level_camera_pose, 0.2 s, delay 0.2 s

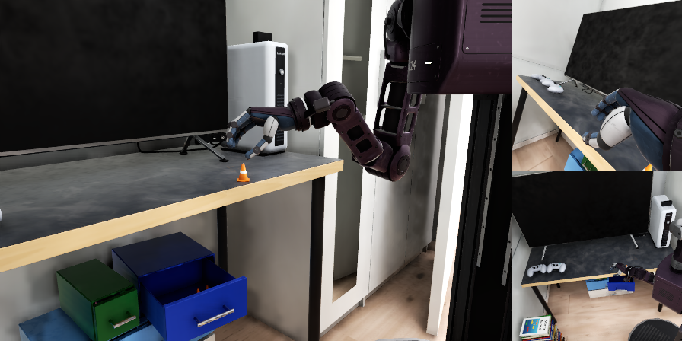R -29 103 692, -58 77 -28, -81 -51 29, 30, tips 13 18 104, 17 61 105, 3 61 105, -10 61 102, -23 63 92. Camera 933, 0 21 98, 100 0 0
R493526423442577472419449529030t500500500i500500500m500500500r500500500l500500500

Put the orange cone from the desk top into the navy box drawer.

R494528446461584461409472531030
